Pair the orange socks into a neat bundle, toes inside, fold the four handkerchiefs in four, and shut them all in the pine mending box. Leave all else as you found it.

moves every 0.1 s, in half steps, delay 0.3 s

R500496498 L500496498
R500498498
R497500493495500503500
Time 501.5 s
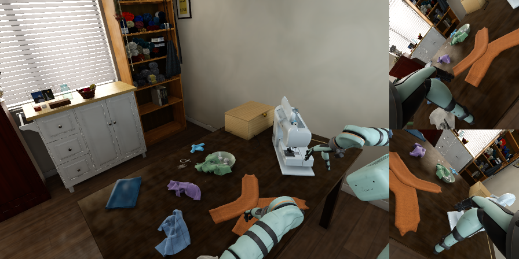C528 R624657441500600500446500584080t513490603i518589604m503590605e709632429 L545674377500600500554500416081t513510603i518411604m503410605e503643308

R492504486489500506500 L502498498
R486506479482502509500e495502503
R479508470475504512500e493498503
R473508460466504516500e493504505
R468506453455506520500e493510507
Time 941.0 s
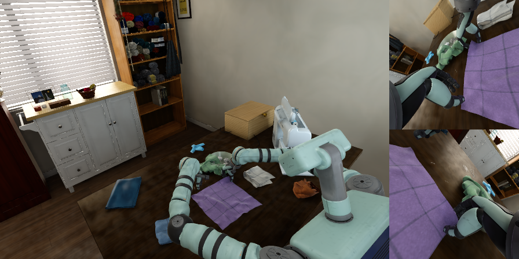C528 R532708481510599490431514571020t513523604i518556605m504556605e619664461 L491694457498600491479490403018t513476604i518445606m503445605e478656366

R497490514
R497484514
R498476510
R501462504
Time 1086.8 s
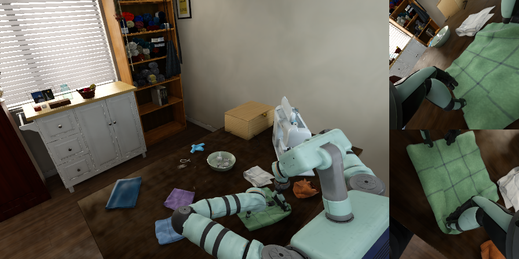C528 R588706423541574447455567559000t512533605i519542605m503541606e647642465 L542709422501600497532497405032t513483604i517438605m503438605e481652371

hold
hold
hold
L500498498
hold
hold
hold
L500498498
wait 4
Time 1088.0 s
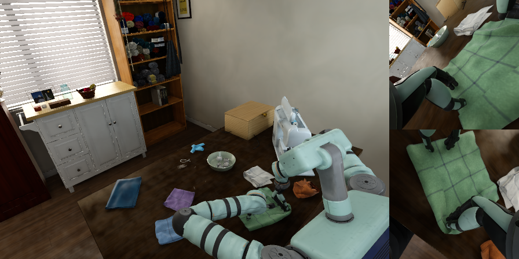C528 R588706423541574447455567559000t512533605i519542605m503541606e647642465 L543711422501600498532498405032t513483604i517438605m503438605e482654371

L500498498
L500500498
hold
L498498498
L494498497500496502500
L489498496500494502500
L486500497500494500500
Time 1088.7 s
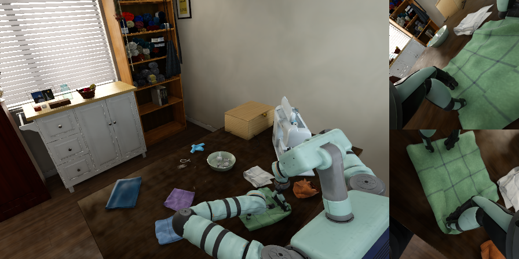C528 R588706423541574447455567559000t512533605i519542605m503541606e647642465 L543711422501600498532498405032t513483604i517438605m503438605e482655371

L484500497500494500500i501500500
L482500497500494500500
R500498500 L482500497500492500500
L480500496500492500500i500499500
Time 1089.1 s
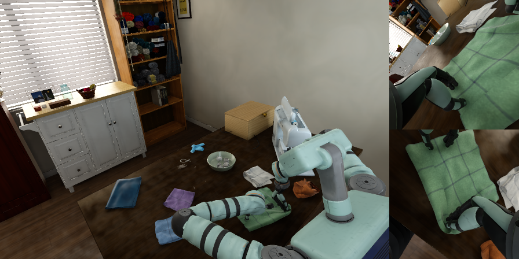C528 R588706423541574447455567559000t512533605i519542605m503541606e647642465 L540711422500600498535498406032t513483604i517439605m503438605e481654370

L480500496500492500500
L480502496500492500500
L480502496500492500500i499498501
L480500496500492500500m500499501
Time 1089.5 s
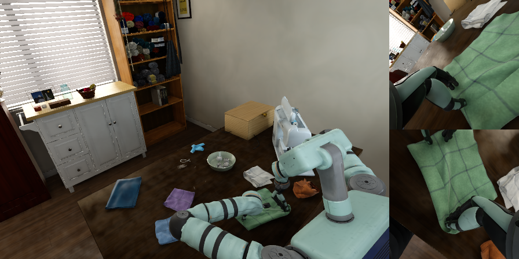C528 R588706423541574447455567559000t512533605i519542605m503541606e647642465 L536711421501600498540498408031t513483604i518439605m504439605e479654367

L480502496500494500500i499497501
L482502497500494502500
L482502497498494502500
L484502497498494500500i500496500m499498501
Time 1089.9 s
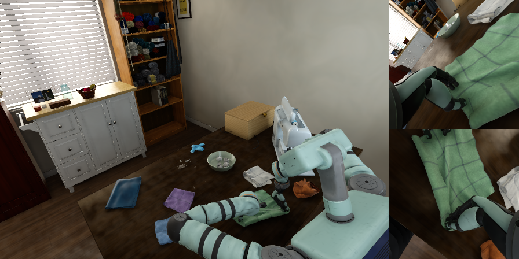C528 R588706423541574447455567559000t512533605i519542605m503541606e647642465 L532711421501600499545499411031t513483604i518440605m504439605e478654365

L488502498
Li500495500
L498502498500498500500
hold
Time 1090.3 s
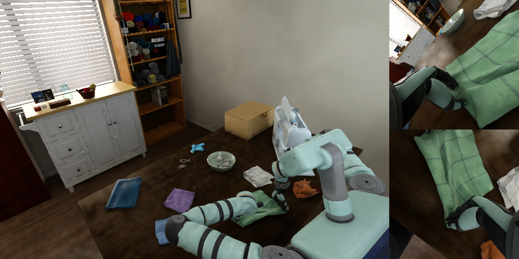C528 R588706423541574447455567559000t512534605i519541605m503541606e647642465 L529711421501600499549499413031t513483604i518440605m504439605e477653363

Lm499497501
Rt502511496i499495498m500497498
R503498496t501499499i499506501m500507500 Lm499496501
R505500497t501487500i500517501m500517500 Li500499501
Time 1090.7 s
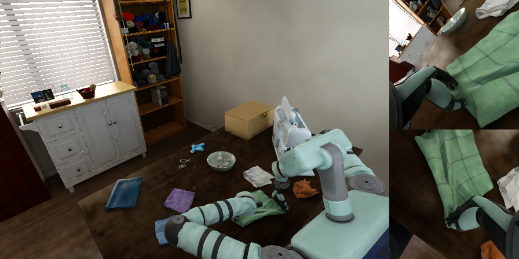C528 R588706423541574447455567559000t512534605i519541605m503541606e647642465 L528711421501600499549499413032t513483604i518437605m503439605e476653362

Rt501483499i500520501m501521500
R502500498t501484499i500518499 Lm500497501
R503500496t500491499i499510498m500508499 Li499500500
R505500497t500497500 Li500501500
R504500499i500501500
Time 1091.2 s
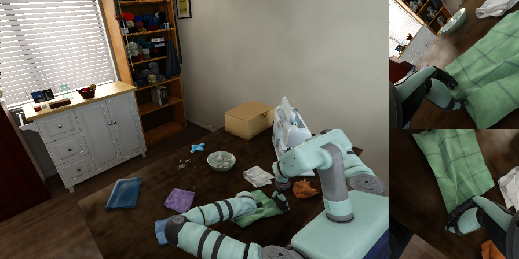C528 R589706423541574447455567559017t513524605i518553607m503555606e648642465 L528711421501600499550499413033t513483604i518437606m503438605e476653362

R502500498
R502500498m500499500
L500502498i500501500
hold
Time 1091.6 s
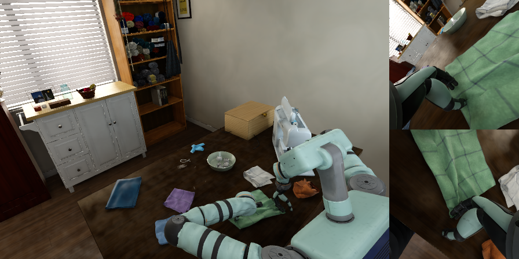C528 R590707423541574447455567559034t513516604i518563605m503563605e648643465 L528711421500600500550499413033t513483604i517437606m503438605e476653362

Li500502500m500499501
hold
Li500502499
R502488500502500500500 L500496498498500500500
R506472503504502503500e515490499 L501488496
R507460507507504505500 L500480498i500499500m501499500
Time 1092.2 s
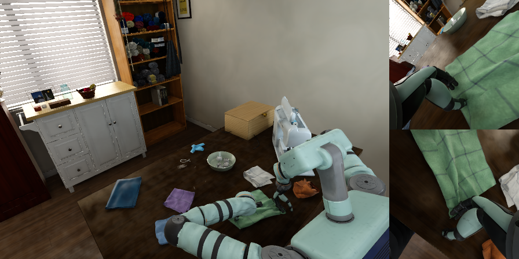C528 R590707423541574447455567559034t513516605i518563606m503562605e648643465 L528711421500600499550499413032t513483604i517438606m503438605e476653362

R509454508507504505500 L502474498m500501499
R507460507509502506500 L504474499
R502472509509502508500 L502480498
R498484510511504508500 L502486498500502500500
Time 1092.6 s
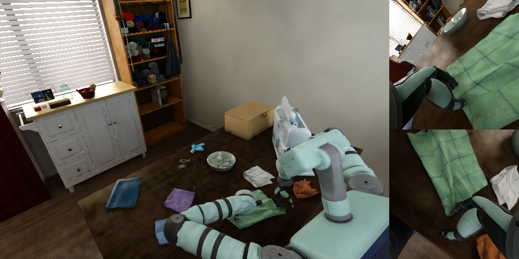C528 R591701425538578449454563563034t513516605i518563606m503562605e651640464 L528708421501600499550498413032t513483604i517439605m504437606e476652362

R494492509513504507500 L502488498500504500500
R493496507513504507500 L502488498500504500500
R493496507515506509500 L502488498500504500500
R494496509515506509500 L502488498500504500500
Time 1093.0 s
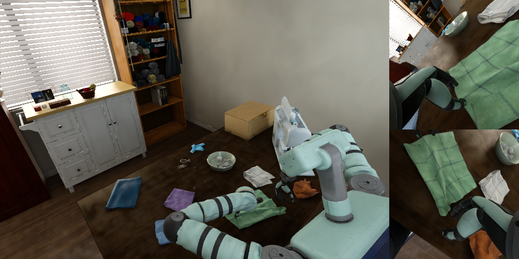C528 R591696427532583455453555569034t513516605i518563606m503562605e655635463 L528705421501600499549499413032t513483604i517439605m503438605e476649362

R492496511515504509500 L505488497500504500500
R490498510515504509500 L505490497498504500500
R488498510515504509500 L504492499498504500500
R486498509515504509500 L504492499500504500500
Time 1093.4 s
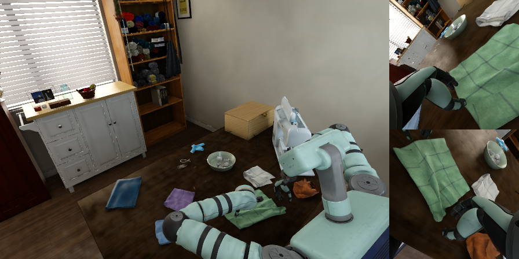C528 R589696430525589463452545576034t513516605i518563606m503562605e655634462 L529703421501600498546498411032t513483604i517439605m503438605e476648362

R486498509515504509500 L504492499500504500500
R486500509515504509500 L504494499500504500500
R484500509515504509500 L506494499500504500500
R482498509513504509500 L506494499500504500500
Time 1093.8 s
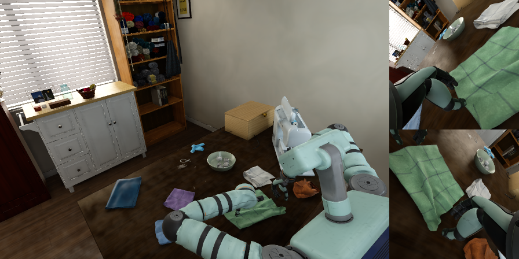C528 R586696433518594473452533582034t513516605i518563606m503562605e653634463 L530701421501600498543498410032t513483604i517439605m503438605e476647361

R482498507511504508500 L504496499500504500500
R483500505511504508500 L505496497
R485500505511504506500 L505496497500502500500
R489498504507502505500 L504498499
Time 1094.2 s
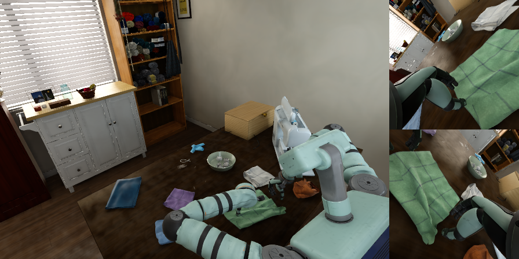C528 R582697435511598482453521586034t513516605i518563606m503562605e650635463 L530701421500600497540497409032t513483604i517439605m503438605e476647362

R494498501504500503500 L502498498500502500500
hold
hold
R491498513502502500500 L491498515
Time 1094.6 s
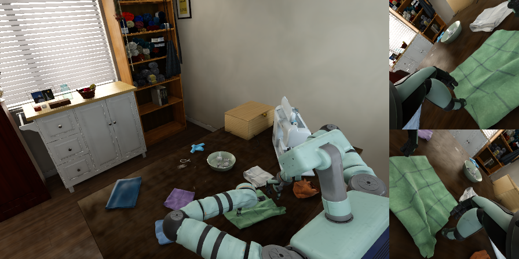C528 R579697437507599488454514588034t513516605i518563606m503562605e647635464 L531701421500600497539497408032t513483604i517439605m503438605e476647362

R480498531504504503500 L482498531500502500500
R474502538506504503500 L476498538500504500500
R474504538507504503500 L476498540502506498500
R475506536507504503500 L476500540502506498500
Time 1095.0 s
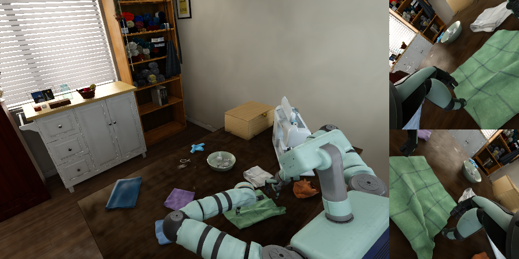C528 R577697439506599489455513588034t513516605i518563606m503562605e646635464 L530701423500600497538497408032t513483604i517439605m503438605e476647362

R477508532507504503500 L479502537502504500500
R483512527507506503500 L481502533502504500500
R485516524507504505500 L484504530500506500500
R488522518506502503500 L485514524
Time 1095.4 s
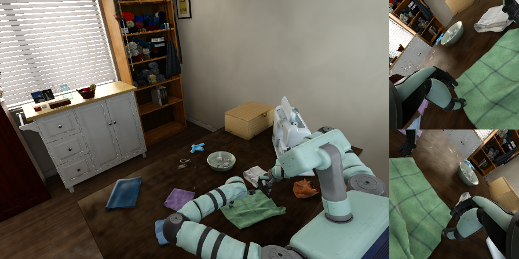C528 R571699448504600493458508590034t513516605i518563606m503562605e645638464 L524701433501600497534497406032t513483604i517439605m503438605e476650362

R491530513504502501500 L488524518502502500500
R495534507504500503500 L493530513502502500500
R497532504 L497532507
R500518500 L497518504
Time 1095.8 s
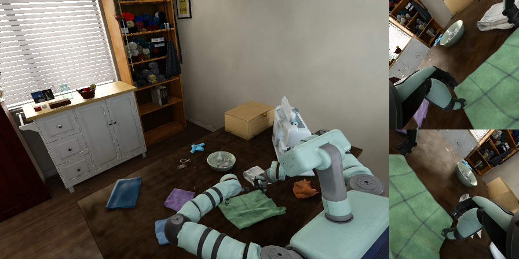C528 R568704454502600497460503592034t513516605i518563606m503562605e642642465 L521704439501600497531497405032t513483604i517439605m503438605e477653363

hold
hold
hold
R500498498
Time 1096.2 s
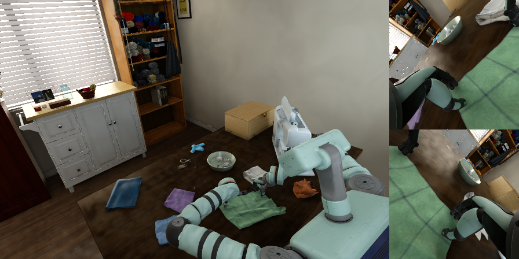C528 R567710455501600498460502592034t513516605i518563606m503562605e642647466 L520710441501600497531497405032t513483604i517439605m503438605e477657364

R500500500 L502498498
R500502498 L502500498
R500502498 L500500498
R500502498 L500500498
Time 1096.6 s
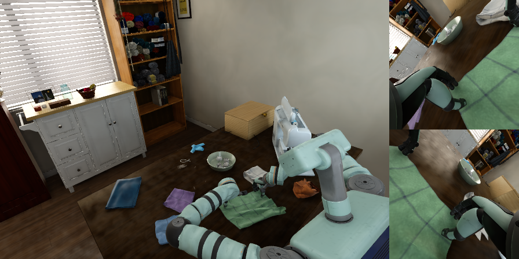C528 R567710455501600498460502592034t513516605i518563606m503562605e642647466 L520710441501600497531497405032t513483604i517439605m503438605e477657364

R502504498
hold
L500500498
hold
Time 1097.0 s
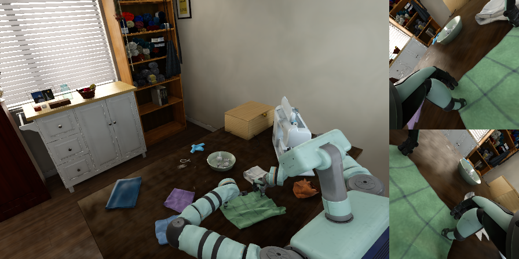C528 R567711455501600499460501592034t513516605i518562605m503562605e641648466 L520711441501600497531497405032t513483604i517439605m503438605e477658364

L502500500
hold
R500502498 L500500498
hold
Li500499501
hold
Rt500503500i500497500m500498500 Lt500498500i500501500m500502500
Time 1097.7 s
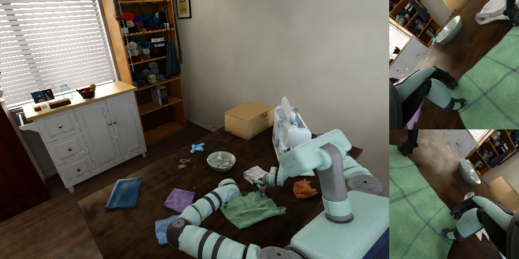C528 R567711455501600499460501592033t513516605i518562605m503562605e641648466 L520711441501600498531498405032t513483604i517439605m503438605e477658364

Rt500505500i500495500m500496500 Lt500495500i500505500m500505500
Rt500505500
Rt500505500i500495500m500496500 Lt500496500i500505500m500504500
R503502496t500504500i500495500m500496500 Lt500496500i500505500m500505500
Rt500504500i500495500m500496500 Lt500496500i500505500
Rt500504500i500495500m500496500 L502502498t500496500i500505500m500505500
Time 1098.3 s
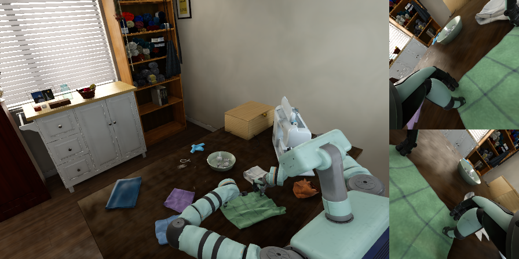C528 R567711455501600499460501592026t513521605i518560605m503559605e641648466 L520711441501600498531498405024t513479604i517442605m503442605e477658363

Rt500504500i500495500m500496500 Lt500496500i500505500m500505500
Rt500504500i500495500m500496500 Lt500496500i500505500m500505500
Rt500505500i500495500m500496500 Lt500496500i500505500m500505500
Rt500505500i500495500m500496500 Lt500496500i500505500m500505500
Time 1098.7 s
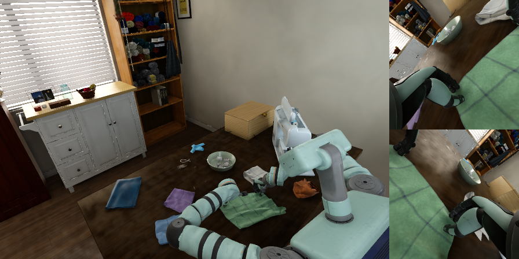C528 R567711455501600499460501592016t513525605i518555605m503554605e641648466 L520711441501600498531498405014t513475604i517448605m503448605e477658364

Rt500505500i500495500m500496500 Lt500496500i500505500m500505500
Rt500505500i500495500m500496500 Lt500495500i500505500m500505500
Rt500505500i500495500m500496500 Lt500495500i500506499m500505500
R500504498t500505500i500495500m500495500 Lt500494500i500507498m500505500
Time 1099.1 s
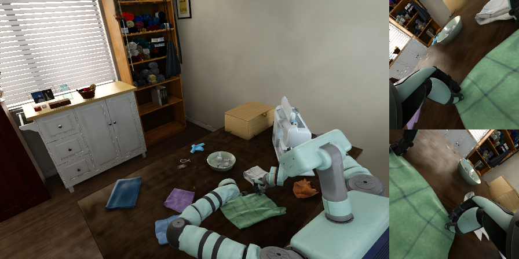C528 R567711455501600499460501592006t513530605i518549605m503549605e641648466 L520711441501600498531498405004t513470605i517454606m503454605e477658364

R500504498t500507499m500495500 L500504498t500497499i500504499m500502499
Rt500504499i500499499m500495500 Lt500492498i500507498m500503499
R500504498t500503499m500494500 L498504498t501487496i499510497m501504498
R500502498t500507498i499494498m501499499 L498502498t501485495i499511496m501505498
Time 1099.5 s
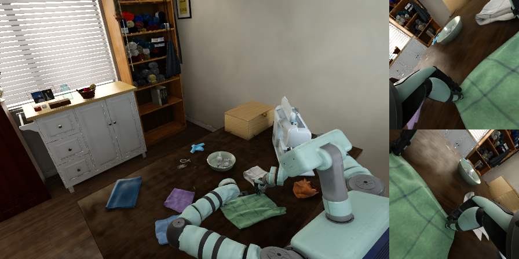C528 R567711455501600499460501592000t513532606i518545606m503544605e641648466 L520711441501600498531498405000t513469606i518456606m503458606e477658364

Rt500513496i499492497m501498498
Rt501517495i499490496m501497498
Rt501518494i499490496m500496498 Lt501485495m500505498
L500502498
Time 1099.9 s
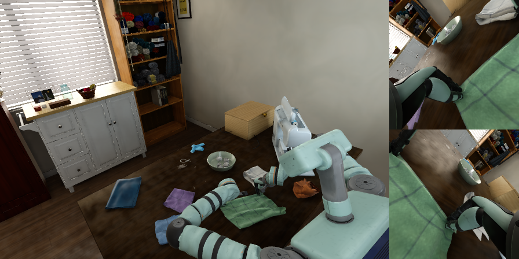C528 R567711455501600499460502592000t513532606i518543606m503541605e641648466 L520711441501600498531497405000t513468605i519458605m504459606e477658364

hold
hold
hold
hold
R502504498 L500502498
hold
R502502498
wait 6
R500504498
hold
hold
R502502498
hold
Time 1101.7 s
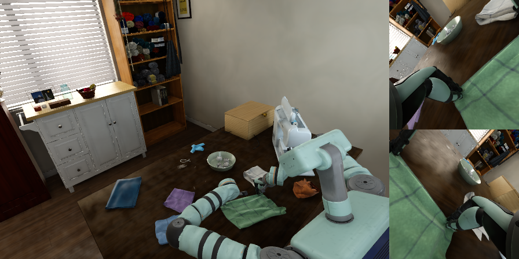C528 R567711455501600499460502592000t512533606i517542605m503542605e641648466 L520711441501600498531498405000t512467605i519459605m503459606e477658364

hold
R500486500 L500486498
R498470502502498500500 L499470496502498502500
R496458501502496500500 L499458494
R496452499502496500500 L500452492502498500500
R498450498502496500500 L499450494502496500500
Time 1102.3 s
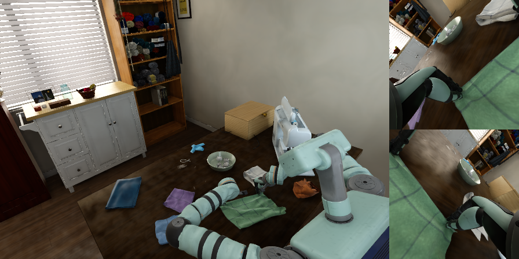C528 R567709455501600499460502592000t512533606i517542605m503542605e642647466 L520709441501600498531498405000t512467605i519459605m503459606e477657363

R496448497502496500500 L499450494502496500500
R496446497500496500500 L500446490502496500500
R497446495500494500500 L501444486500496502500
R495442493500494500500 L501444482500494502500
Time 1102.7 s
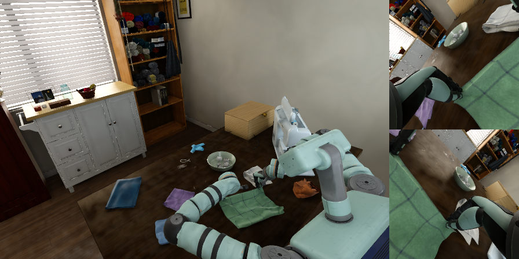C528 R566699456501600500457500590000t512533606i517542605m503542605e643642465 L519699440500600500533500406000t512467605i519459605m503460606e476652362

R495442493500496500500 L502442480500494500500
R495440495500494500500 L502440478500494500500
R495440495500494500500 L505440476500494500500i498509496
R497440493500494500500 L505440476498494500500
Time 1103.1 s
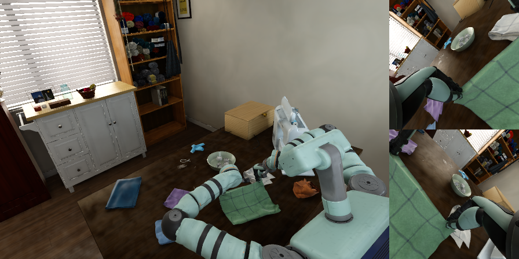C528 R565687455500600500453500588000t512533606i517542605m503542605e644635464 L519687437499600500537501407000t512467605i519459605m503460606e476644361

R498440491500494500500 L504440478498494500500
R498442491500496500500 L506440479500496500500
R500442490500496500500 L507442477500496500500t502486495
R502444488500494500500 L508444477500494500500
